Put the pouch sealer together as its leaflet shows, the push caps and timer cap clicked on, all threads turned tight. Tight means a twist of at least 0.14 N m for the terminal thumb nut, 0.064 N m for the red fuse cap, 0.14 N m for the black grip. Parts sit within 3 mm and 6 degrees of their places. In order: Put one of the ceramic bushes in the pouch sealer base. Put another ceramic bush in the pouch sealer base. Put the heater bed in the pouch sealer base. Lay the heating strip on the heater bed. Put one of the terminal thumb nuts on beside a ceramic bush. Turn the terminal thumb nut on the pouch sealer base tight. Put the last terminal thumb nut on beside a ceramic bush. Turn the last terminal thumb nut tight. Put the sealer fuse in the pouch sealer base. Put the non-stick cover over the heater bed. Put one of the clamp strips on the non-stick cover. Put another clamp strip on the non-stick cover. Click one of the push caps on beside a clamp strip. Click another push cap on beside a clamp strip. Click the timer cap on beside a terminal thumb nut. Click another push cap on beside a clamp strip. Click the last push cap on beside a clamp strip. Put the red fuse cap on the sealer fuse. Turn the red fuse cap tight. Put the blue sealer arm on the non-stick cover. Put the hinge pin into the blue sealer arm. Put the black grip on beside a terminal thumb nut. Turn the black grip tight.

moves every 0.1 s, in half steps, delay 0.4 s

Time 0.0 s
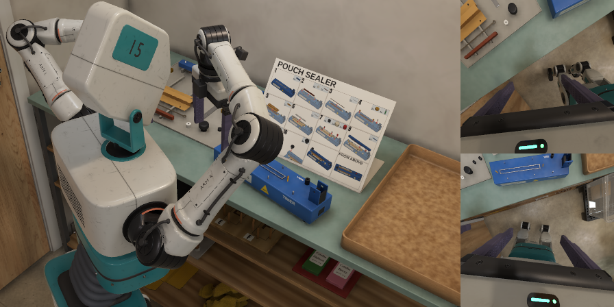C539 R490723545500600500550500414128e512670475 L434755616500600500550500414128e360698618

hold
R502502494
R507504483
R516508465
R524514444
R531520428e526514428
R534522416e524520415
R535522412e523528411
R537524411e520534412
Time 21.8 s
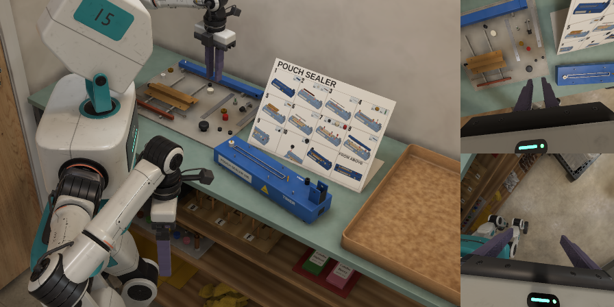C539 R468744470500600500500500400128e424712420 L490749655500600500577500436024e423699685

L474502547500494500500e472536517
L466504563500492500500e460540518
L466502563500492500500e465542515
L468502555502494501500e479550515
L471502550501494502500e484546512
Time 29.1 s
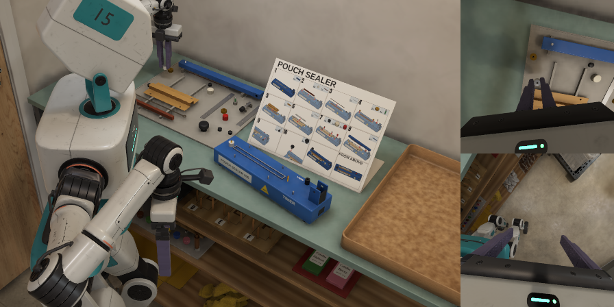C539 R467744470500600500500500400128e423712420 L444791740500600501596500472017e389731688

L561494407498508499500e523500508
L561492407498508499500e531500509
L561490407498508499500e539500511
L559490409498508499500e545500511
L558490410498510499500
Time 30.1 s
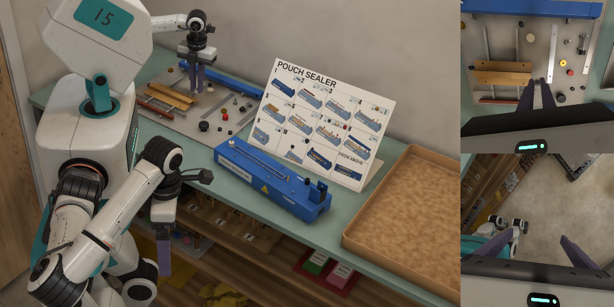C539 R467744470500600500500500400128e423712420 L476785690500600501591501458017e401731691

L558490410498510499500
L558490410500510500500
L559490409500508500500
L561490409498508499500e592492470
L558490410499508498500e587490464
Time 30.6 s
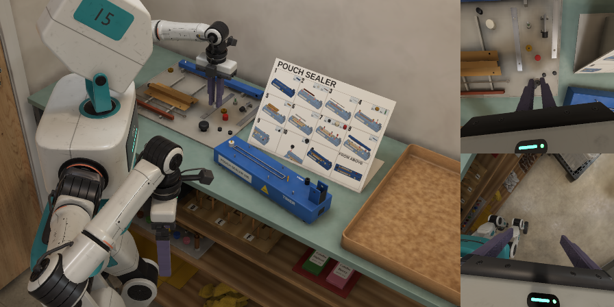C539 R467744470500600500500500400128e423712420 L493783664499600500587500451017e422730692

L558490410499508498500e587488456
L558492410500510500500
L561492409500510500500
L561492409499508498500
L560492411499508498500
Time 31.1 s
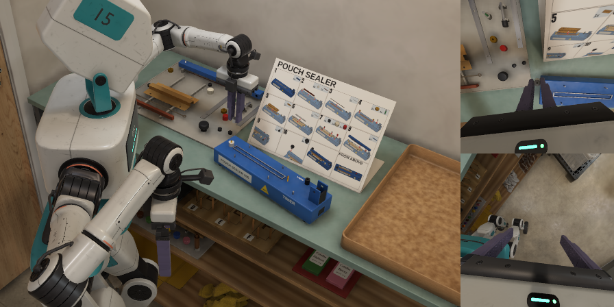C539 R467745470500600500500500400128e423712420 L509780640499600500583501445017e449728685

L558490410499508498500
L559492409501508498500
L559492409501508498500
L560492411499508498500
L560492413499508498500
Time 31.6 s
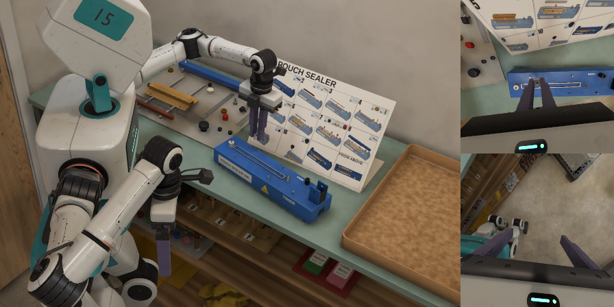C539 R467744470500600500500500400128e423712420 L526778614499600500578501438017e472726668

L557494416499508498500
L546506432499506498500
L527524462501504498500
L512528487501504498500
L504520499499502498500
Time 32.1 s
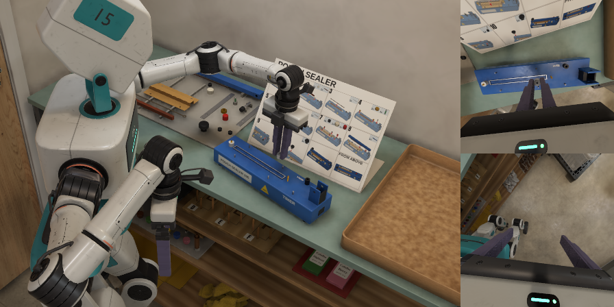C539 R467744470500600500500500400128e423712420 L542776590498600500573501432017e487723642

L502514501
L500512500
L500508500
hold
hold
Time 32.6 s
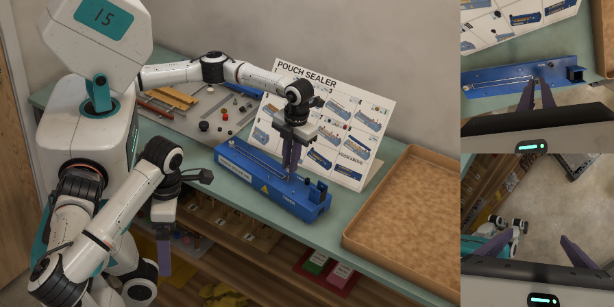C539 R467744470500600500500500400128e423712420 L547780582500600500571500430017e491724630

hold
L499508502
L498518501
L498522501
L500518500
L500518500
L500520500
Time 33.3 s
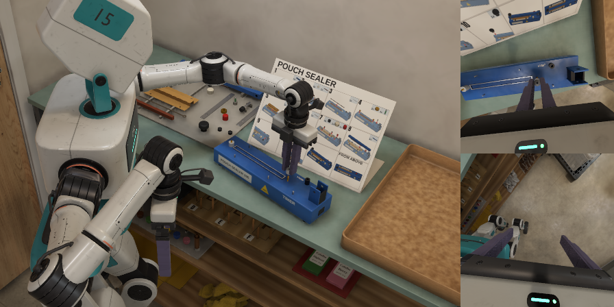C539 R467744470500600500500500400128e423712420 L547782582500600500571500430017e491726631

L500520500
L500518500
L500512500
hold
hold
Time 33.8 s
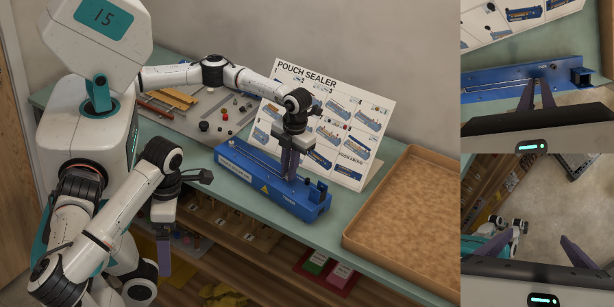C539 R467744470500600500500500400128e423712420 L547788582500600500571500430017e491729631

L500502500500500500511
hold
hold
hold
hold
hold
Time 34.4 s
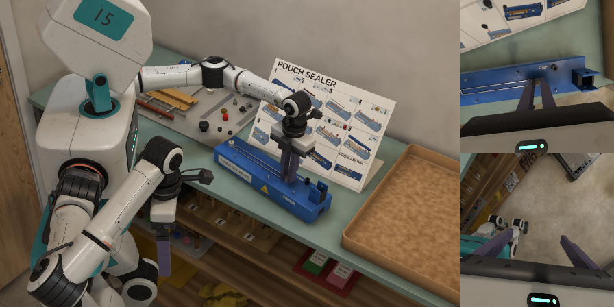C539 R467744470500600500500500400128e423712420 L547790582500600500571500430017e491730632

L500486500
L498472501500498500500
L486460515500488500500
L472456534500480500500
L453474557500474500500
L438496574500470500500
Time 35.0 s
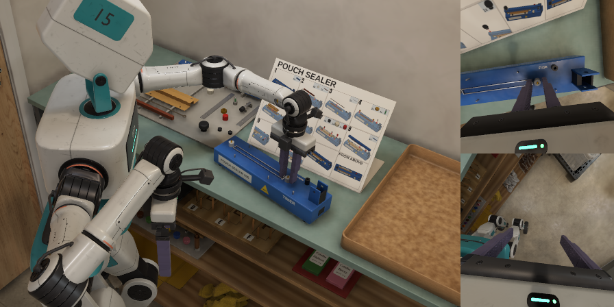C539 R468744470500600500500500400128e423712420 L547789582500600500571500430028e491729632

L429506582499470502500e453504601
L427504581499470502500e447498593
L426504579501468502500e443502584
L426502579501466502500
L426500579499464502500
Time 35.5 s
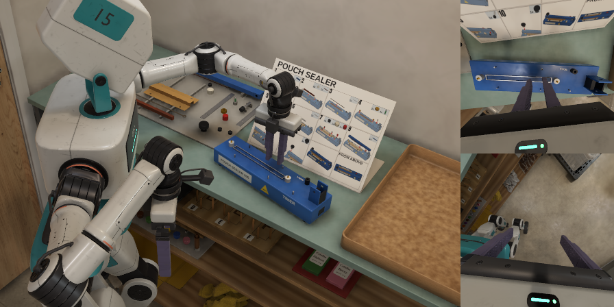C539 R468744470500600500500500400128e423712420 L535782596501600500585499447028e485727648

L424502578499464504500
L422500578499464504500
L425500576499466502500
L429502569501468502500
L435502563501470502500
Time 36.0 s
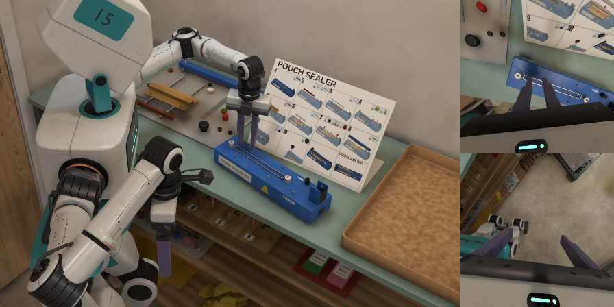C539 R467744470500600500500500400128e423712420 L515783618501600500597499477028e468728672

L438504557499472502500
L438508557499474502500
L433510562501470502500
L425510566501468502500
L420512569499466502500
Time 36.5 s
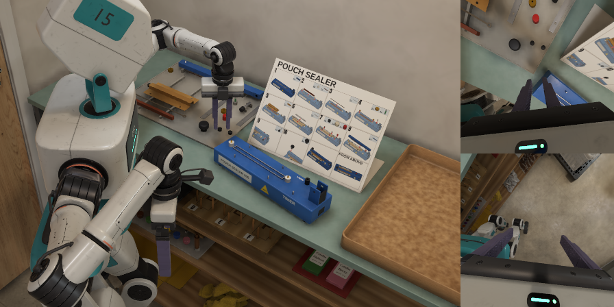C539 R468744470500600500500500400128e423712420 L495783637501600500600499507028e444729687

L418512570499466502500
L418510569500466500500e379506489
L418510569502466501500e381508479
L417512568501466502500e387508464
L417512566499466502500e393508458
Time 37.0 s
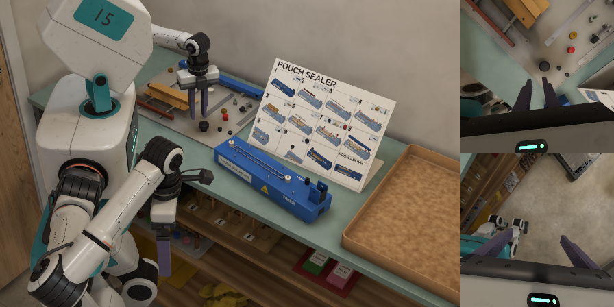C539 R467744470500600500500500400128e423712420 L475786655500600499593500537028e414730693

L417512566499468502500e399506451
L415512566502470501500e407504445
Re502504501 L419514560502470501500e422504445
Re502502499 L427518552501472502500e439506452
L455526535501478502500
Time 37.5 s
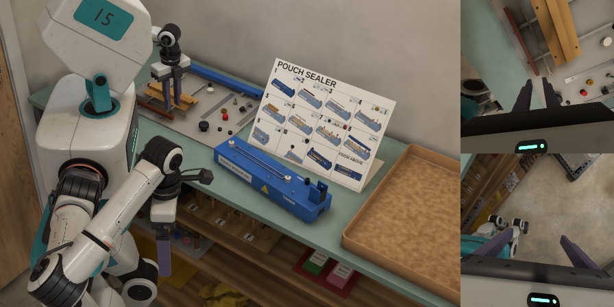C539 R467744470500600500500500400128e423712420 L452789673501600499576500565028e381732685

L481534517500488500500
L494526507500494500500
L498514501502498501500
hold
hold
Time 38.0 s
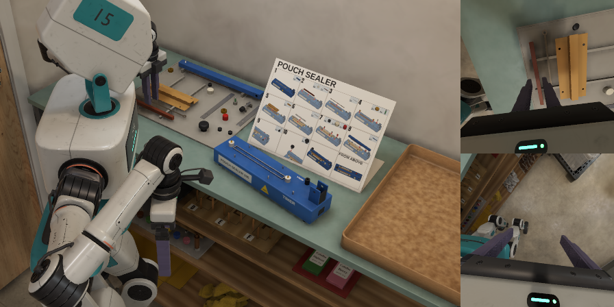C539 R467744470500600500500500400128e424712420 L435795686500600499558500581028e362734671

hold
L500508500
L500516500
L500518500
L500518500
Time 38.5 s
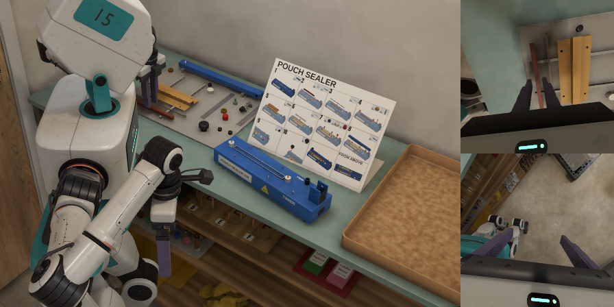C539 R467744470500600500500500400128e424712420 L434798687500600500557500582028e361734670

L500514500
L500508500
L500504500
hold
hold
